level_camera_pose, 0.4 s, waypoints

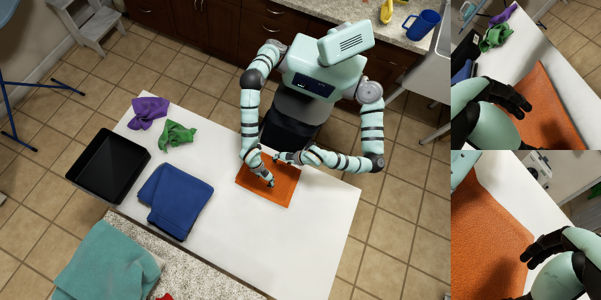R 190 1141 310, -3 100 -6, 80 -1 -61, 48, tips 13 9 104, 18 70 105, 4 70 105. L 283 1141 402, -2 100 0, 96 2 -27, 48, tips 13 -9 105, 18 -70 105, 4 -70 105. Base. Camera 2014, 1 93 37, 100 -1 0
R548785328497600494580499439048t500500500i500500500m500500500 L571785350498600500596502473048t500500500i500500500m500500500 B500500500

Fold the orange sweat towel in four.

R551792322497600493589500455048m500501499 L567792353500600500589500455049i500499500 B499500500
